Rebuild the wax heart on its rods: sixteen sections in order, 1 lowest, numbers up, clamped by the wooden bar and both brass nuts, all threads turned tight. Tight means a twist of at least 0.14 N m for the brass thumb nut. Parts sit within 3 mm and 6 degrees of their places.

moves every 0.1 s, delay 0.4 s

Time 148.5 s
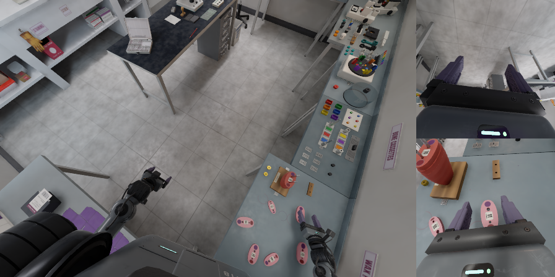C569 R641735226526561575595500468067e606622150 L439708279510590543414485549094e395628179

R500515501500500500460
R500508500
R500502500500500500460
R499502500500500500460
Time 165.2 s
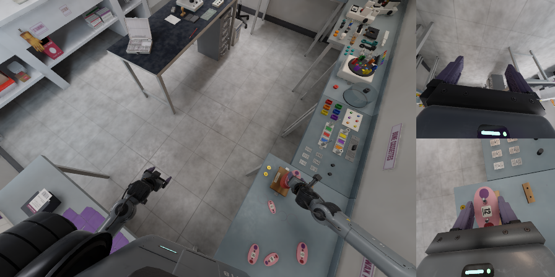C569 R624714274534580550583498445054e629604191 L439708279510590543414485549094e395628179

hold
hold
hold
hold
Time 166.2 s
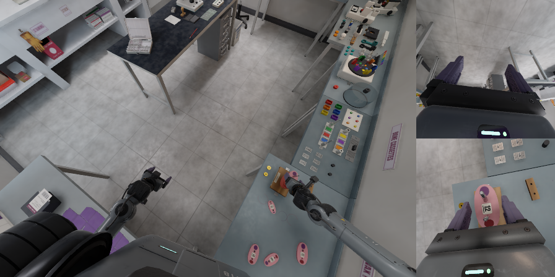C569 R623719273533580550584500445069e628606192 L439708279510590543414485549094e395628179

R509509439496495503500
R512513439495495503500
R514515440495495503500
R514516440495495503500
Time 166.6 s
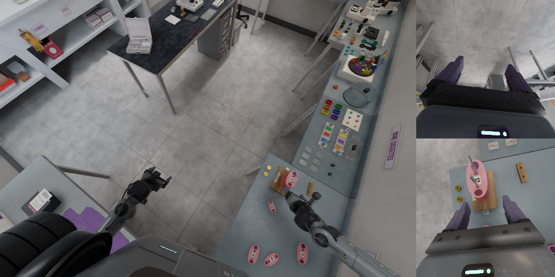C569 R617714251530582548585500447074e631598180 L439708279510590543414485549094e395628179

R514517440494495503500
R513519441494495503500
R513521442495495502500
R513523443495495502500e498509500
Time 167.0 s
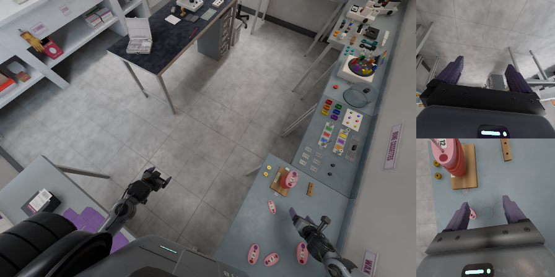C569 R622719224523587544589500454074e631591170 L439708279510590543414485549094e395628179

R512522446495495502500e497513501
R512519453495496501500e496515500
R508516463496497501500e496514500
R505511477498498501500e497510501
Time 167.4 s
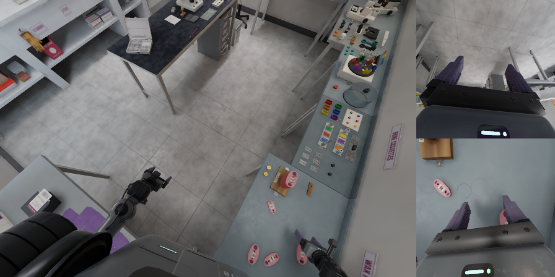C569 R627728198516591538592500461074e630590166 L439708279510590543414485549094e395628179

R503505489
R501501497499500500500
R500500500
hold
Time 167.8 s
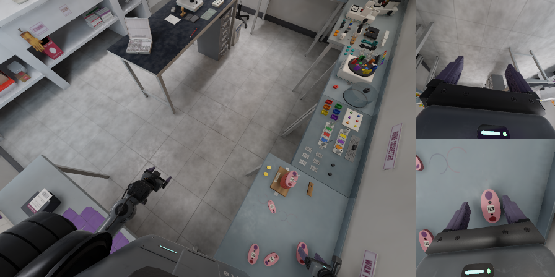C569 R632736180512594533594500466074e629596167 L439708279509590543414485549094e395628179

R500502500
R500509500
R500517500
R500523500
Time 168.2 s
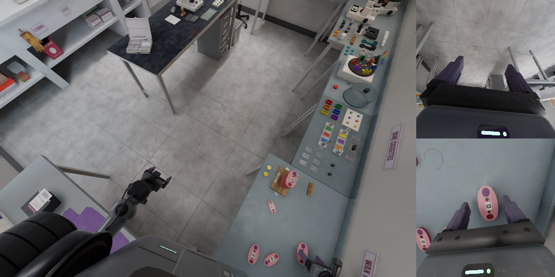C569 R632736178511594532594500466074e628597167 L439708279510590543414485549094e395628179

R500525500500500500460
R500521500500500500460
R500515500500500500460
R500508500
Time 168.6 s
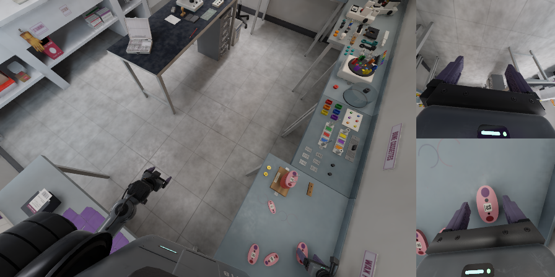C569 R632742178511594532594500466074e627601168 L439708279509590543414485549094e395628179

R500502500500500499460
R500502501500500500490
R500502501500500500490
R500502501500500500490
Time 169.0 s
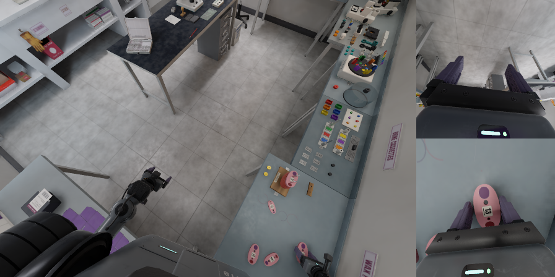C569 R632750178511594532594500466056e623610170 L439708279509590543414485549094e395628179

hold
hold
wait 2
R500490502
R500476505
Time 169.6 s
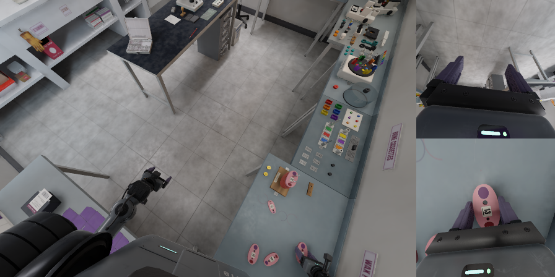C569 R632750178511594532594500466055e623610170 L439708279510590543414485549094e395628179

R501461512500501499500
R499454523500502500500
R496456538500502501500
R495462548500503501500
R495467553500504500500
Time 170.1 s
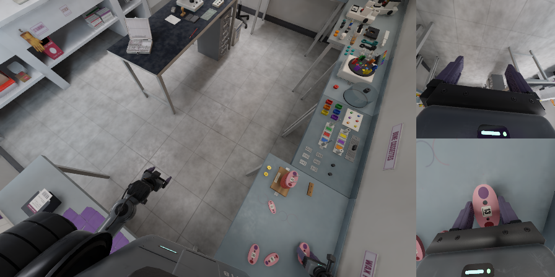C569 R632743179512594532594500466055e626605169 L439708279510590543414485549094e395628179

R495470555500504500500
R495472556500504500500
R495472556500504500500
R496471555500504500500
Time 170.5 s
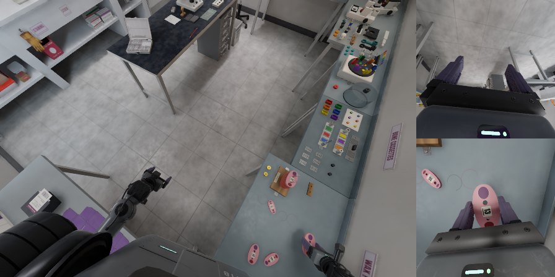C569 R631724197513594531592500462055e631586165 L439708279510590543414485549094e395628179

R496471555500504500500
R495472556500504500500
R495475557500504500500
R495483558500504500500
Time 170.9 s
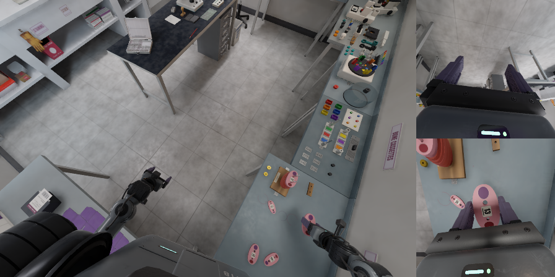C569 R629711221515594531590500456055e632579165 L439708279509590543414485549094e395628179

R495492559500504500500e503522538
R494501557500504500500e501523545
R495508552500504500500
R496510538500503500500
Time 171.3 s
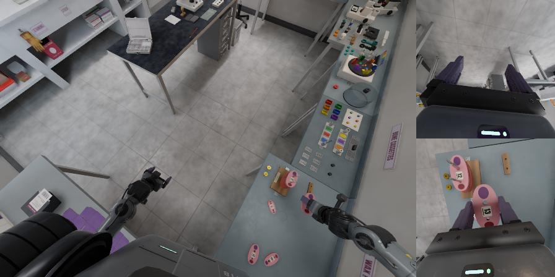C569 R627701243517594530587500451055e633581171 L439708279509590543414485549094e395628179

R497507525500502500500
R500503511
R500500503
hold
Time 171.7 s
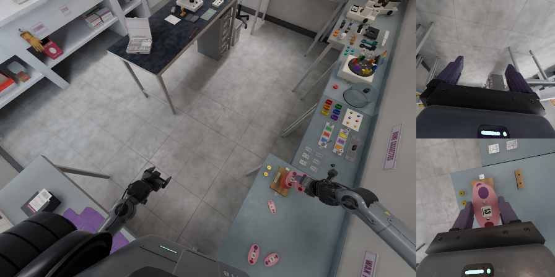C569 R625701270519594529584500446055e633591189 L439707279509590543414485549094e395628179

R500500500
hold
R500502500
R500503499
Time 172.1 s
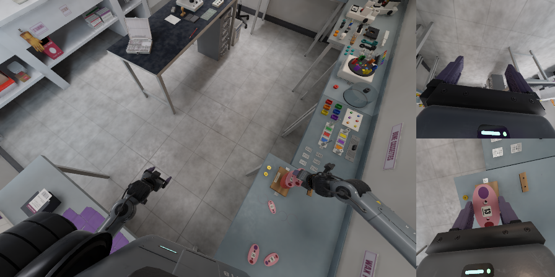C569 R624702275519594529583500445055e632594195 L439707279509590543414485549094e395628179

R500504499
R501505500
R500505500501500499500
R500505500501500497500
R499505499501500495500
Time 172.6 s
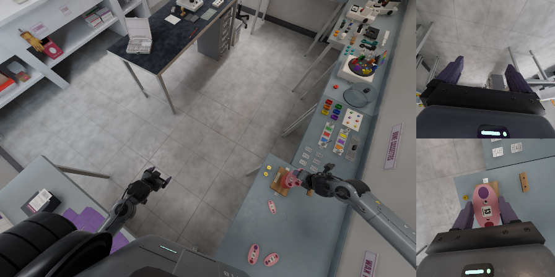C569 R624702275519594529583500445055e632595195 L439707279509590543414485549094e395628179

R499504500501500495500
R499504500501500496500
R499505500501500496500
R499505500
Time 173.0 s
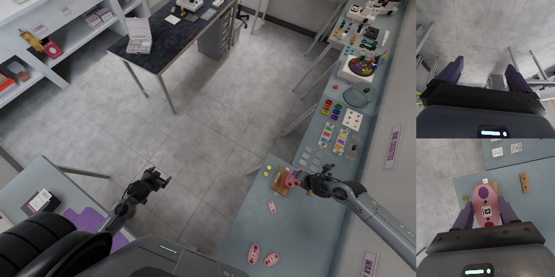C569 R625705274521593529583499445055e632596195 L439707279509590543414485549094e395628179

R499505500
R499505500500500501500
R500506500
R500506500499500503500
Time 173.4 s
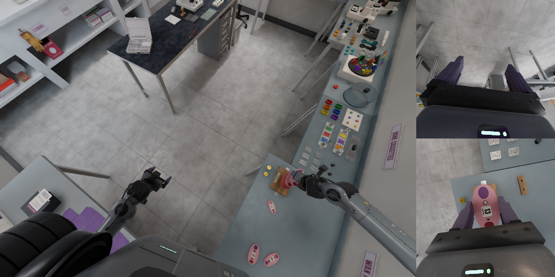C569 R624707274528591531583493445055e631598196 L439707279510590543414485549094e395628179

R500505500499500505500
R500502500499500504500
hold
hold
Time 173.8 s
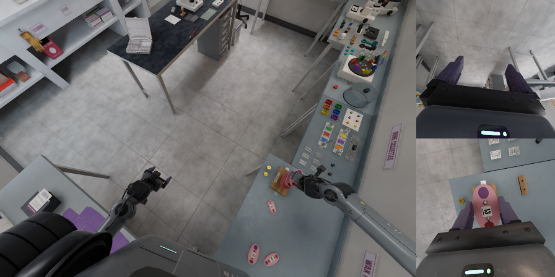C569 R624709274528591531583494445055e630599197 L439707279510590543414485549094e395628179

hold
R501510501500500502500
R501519501499500505500
R500518500
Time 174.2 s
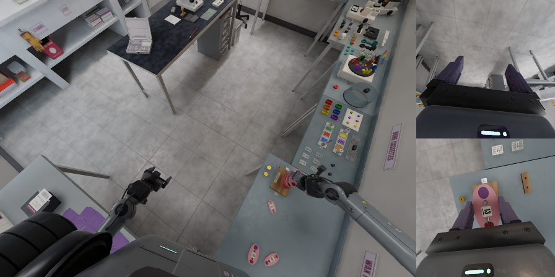C569 R624710274523593529583497445055e630599197 L439707279510590543414485549094e395628179

R500512500500500501515
R500507499
hold
hold
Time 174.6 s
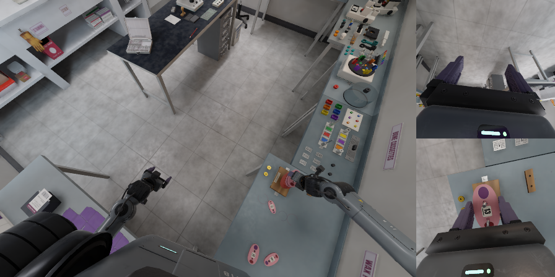C569 R625716275519594529583500445055e630601198 L439707279509590543414485549094e395628179

hold
hold
R498489497
R496476493
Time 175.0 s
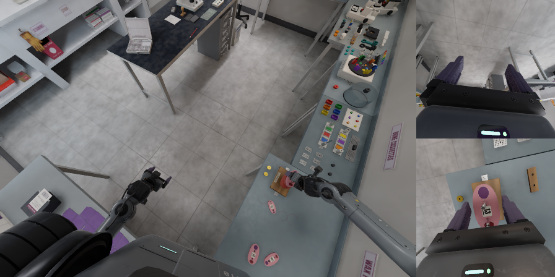C569 R624718274519594529583500445070e629603199 L439707279509590543414485549094e395628179

R493464487
R488459481
R481463470500499500500
R475471459
R471481452499498500500
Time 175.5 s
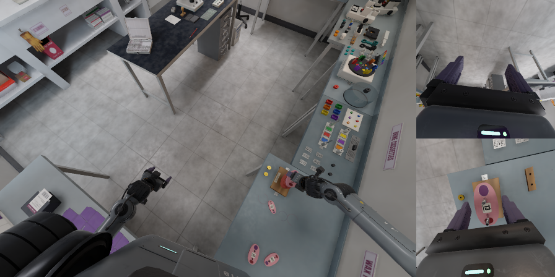C569 R624713273519594529583500445070e630600196 L439707279510590543414485549094e395628179

R469489450
R468496449500498500500
R469501448500498500500
R470507449500498500500
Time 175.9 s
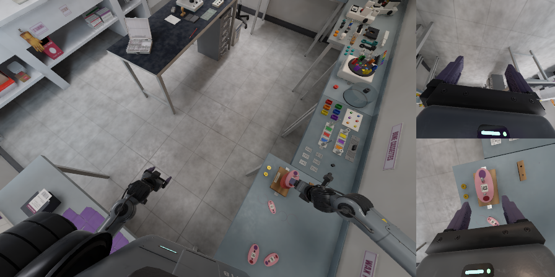C569 R616697260519594529584500445070e633589184 L439707279510590543414485549094e395628179

R469512450500498501500
R470518451500498501500
R472523453501498500500
R473527455501498500500e496529504
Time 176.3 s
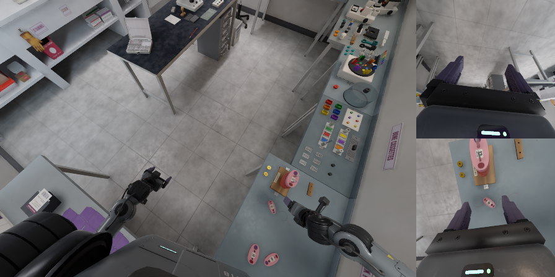C569 R602694238518594529585499448070e633582171 L439707279510590543414485549094e395628179

R475530456e493539510
R476533460501499499500e489546508
R476535460500498499500e484548505
R475537460
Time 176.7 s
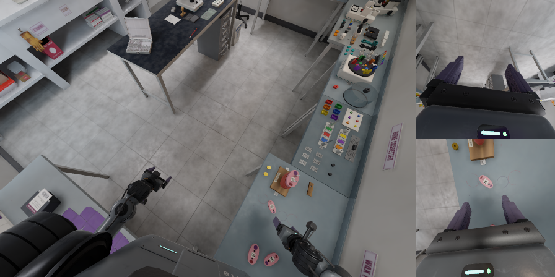C569 R589702216517594530587500451070e631585166 L439707279510590543414485549094e395628179

R477538462501499500500
R479536465
R481532469500499500500
R486524477
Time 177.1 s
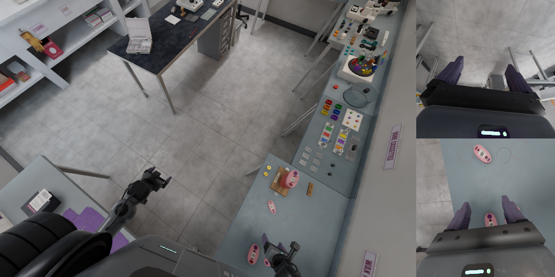C569 R577716197516594530588500453070e627603169 L439707279509590543414485549094e395628179

R491516484
R496507492
hold
hold
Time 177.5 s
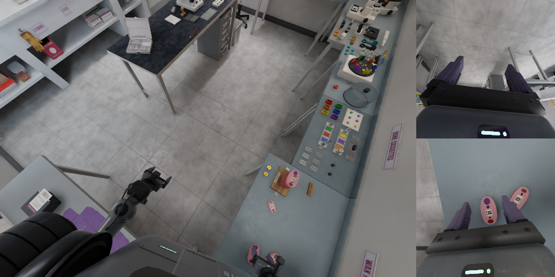C569 R569730183516594531589500454070e616621168 L439707279509590543414485549094e395628179

hold
hold
R500510500
R500519500
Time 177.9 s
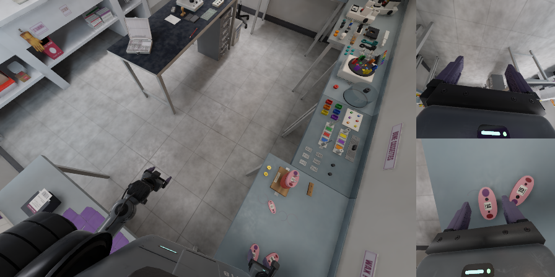C569 R565736177515594531589500455070e613625167 L439707279509590543414485549094e395628179

R499524500
R499524500500499500460e490512507
R500521500499499500460
R501515501499500500460
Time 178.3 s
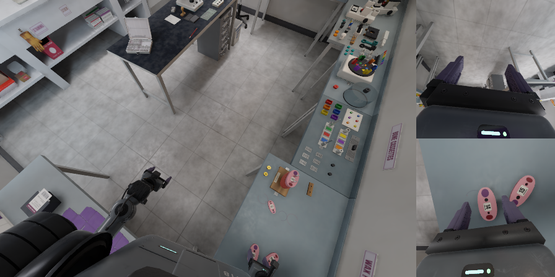C569 R565738177516594531589500455070e612625168 L439707279510590543414485549094e395628179

R500507500
R500502499500500500460
R500501500500500500490
R500501500500500500490
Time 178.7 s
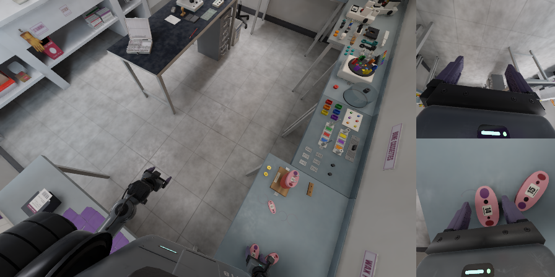C569 R565749178515594531590500456065e608631170 L439708279509590543414485549094e395628179

R500501500500500500490
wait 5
R500489501
R502475504
R509462512
R515456523501501500500
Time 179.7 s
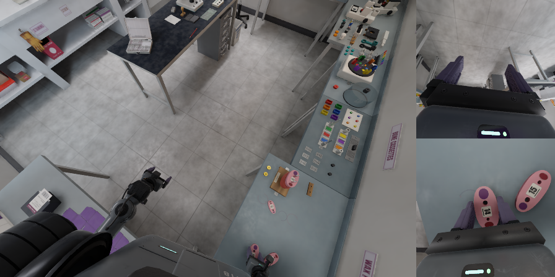C569 R565750177516594530589500455051e607631170 L439708279510590543414485549094e395628179

R521459535501502500500
R526466544
R529471549500501500500
R530474550500502500500
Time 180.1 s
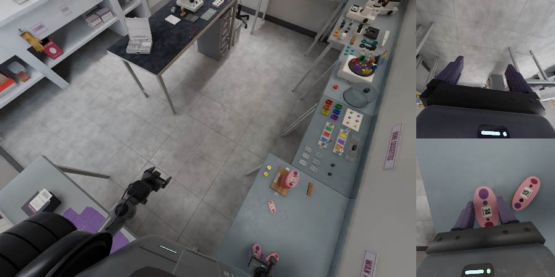C569 R567740180515594530590500455051e613625170 L439708279510590543414485549094e395628179

R530476550500502501500
R530476550500502501500
R530475549
R530475549500501500500
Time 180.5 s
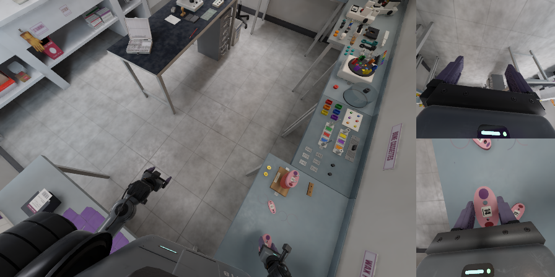C569 R578724197516594530588499453051e625608171 L439708279510590543414485549094e395628179

R530476549500502500500
R530476549
R530477549499502500500
R531479549e504497519
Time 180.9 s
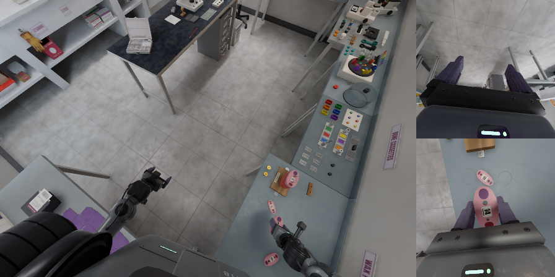C569 R591713220517594530587500451051e631593171 L439708279510590543414485549094e395628179

R531486551499502500500
R531494552
R528503549500501500500
R526509544500502500500
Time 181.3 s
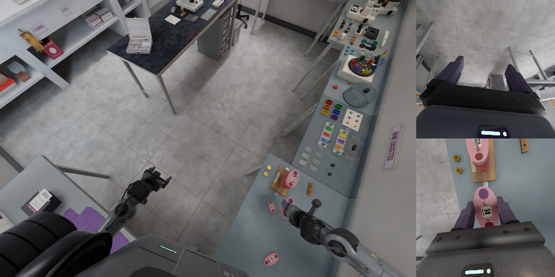C569 R604703242518594530586501448051e633587175 L439708279510590543414485549094e395628179

R520509533
R513506522
R506504510
hold
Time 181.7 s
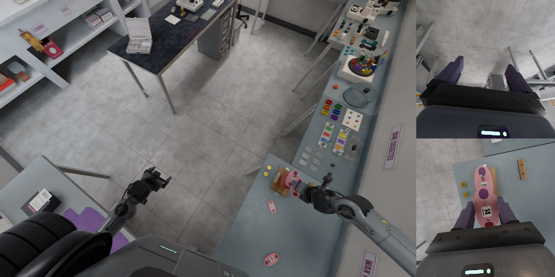C569 R618699264518594529584501446051e633591187 L439708279509590543414485549094e395628179

hold
hold
hold
R501501500
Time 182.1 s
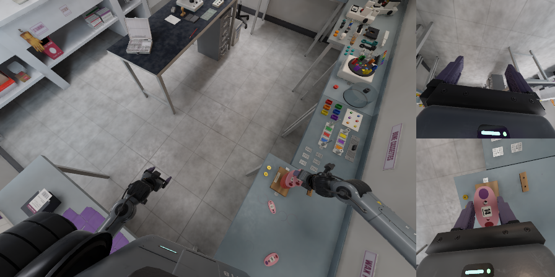C569 R624702274518594528583500445051e632595195 L439708279509590543414485549094e395628179

R501503500500500499500
R500504500
R500505500
R500505500500500498500
R499504500501500497500
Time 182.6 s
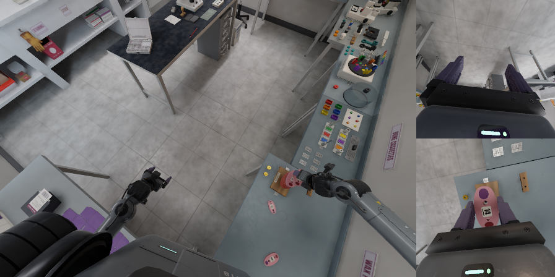C569 R624702275518594529584500445051e632595195 L439708279509590543414485549094e395628179

R499504500501500496500
R500504500501500495500
R499504500501500496500
R499505499501500496500
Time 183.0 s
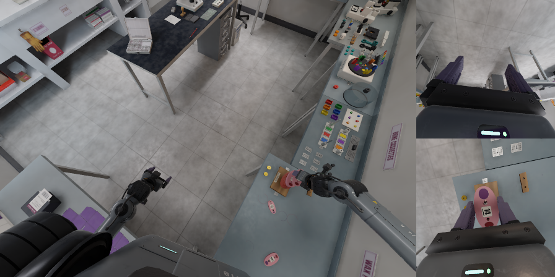C569 R625705274520594528584498445051e632596195 L439708279510590543414485549094e395628179

R500505500
R500506500
R500505500
R500505500500500501500
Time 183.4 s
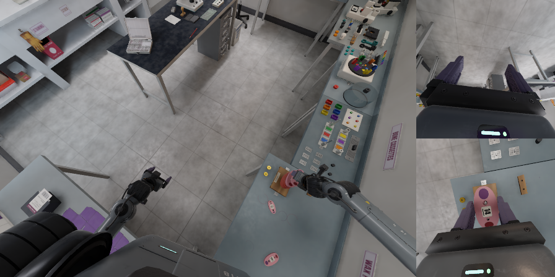C569 R624706275526592530583495445051e631598196 L439708279509590543414485549094e395628179

R500505500499500504500
R500505500499500505500
hold
R500501500500500501500
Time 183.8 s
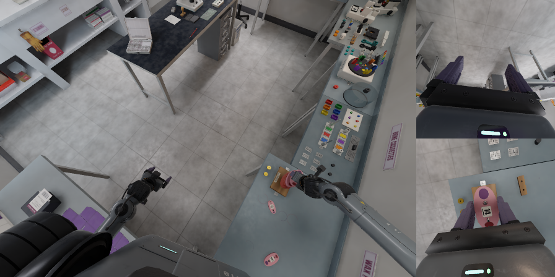C569 R624709274528591530583492445051e630599197 L439708279509590543414485549094e395628179

hold
hold
R500506500499500503500
R501512500499500505500
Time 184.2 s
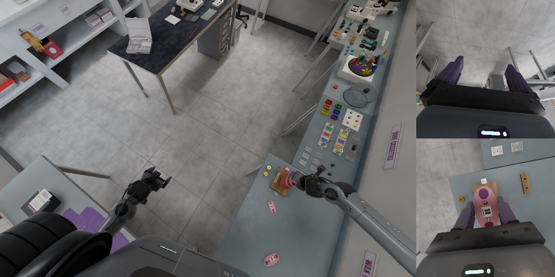C569 R624711274524593529583496445051e630600197 L439708279510590543414485549094e395628179

R501513500e498503506
R500510500500500501515
hold
R500501500
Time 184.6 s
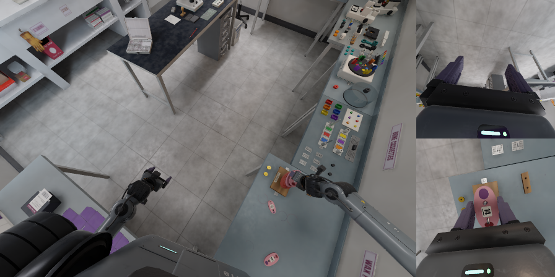C569 R624712274522593529583498445051e630600197 L439708279509590543414485549094e395628179

hold
hold
hold
R497488496
